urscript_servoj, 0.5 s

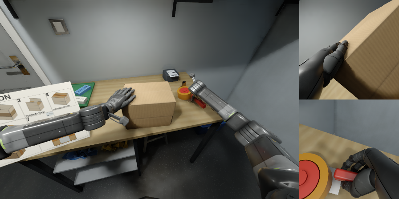R joints 51 46 -41 75 19 -85 116, 599 -494 38, 43 3 -90, -4 -100 -5, 14, tips 16 28 124, 30 57 125, 5 57 124, -12 53 120, -26 58 109. L joints 82 34 -91 112 21 -49 70, 527 -15 136, 38 -24 -89, -75 48 -45, 29, tips 52 -105 74, 27 -144 97, 4 -154 102, -18 -145 97, -40 -123 85. Torso joints 280. Base. Head -15 38. Camera 100 -23 558, 73 -20 -66, -25 -97 1
servoj([0.8867, 0.8115, -0.7239, 1.3052, 0.3359, -1.4890, 2.0173]) # right
rq_move(219) # right
set_thumb([0.016, 0.028, 0.124]) # right
set_index([0.030, 0.057, 0.125]) # right
set_middle([0.005, 0.057, 0.124]) # right
set_ring([-0.012, 0.053, 0.120]) # right
set_little([-0.026, 0.058, 0.109]) # right
servoj([1.4325, 0.5893, -1.5924, 1.9499, 0.3716, -0.8600, 1.2275]) # left
rq_move(178) # left
set_thumb([0.052, -0.105, 0.074]) # left
set_index([0.027, -0.144, 0.097]) # left
set_middle([0.004, -0.154, 0.102]) # left
set_ring([-0.018, -0.145, 0.097]) # left
set_little([-0.040, -0.123, 0.085]) # left
set_torso([0.280])
set_base([0.000, 0.000, 0.0000])
set_head([-0.2551, 0.6709])

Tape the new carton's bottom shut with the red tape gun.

servoj([0.8575, 0.8947, -0.6164, 1.4171, 0.4829, -1.3698, 1.9347]) # right
rq_move(255) # right
set_thumb([0.020, 0.069, 0.105]) # right
set_index([0.019, 0.036, 0.115]) # right
set_middle([0.005, 0.052, 0.122]) # right
set_ring([-0.012, 0.052, 0.119]) # right
set_little([-0.025, 0.057, 0.108]) # right
servoj([1.4353, 0.5796, -1.6105, 1.9351, 0.4008, -0.8650, 1.2114]) # left
rq_move(188) # left
set_thumb([0.052, -0.104, 0.076]) # left
set_index([0.027, -0.141, 0.100]) # left
set_middle([0.005, -0.147, 0.108]) # left
set_ring([-0.017, -0.144, 0.100]) # left
set_little([-0.039, -0.123, 0.085]) # left
set_base([0.000, 0.000, 0.0003])
set_head([-0.2553, 0.6725])
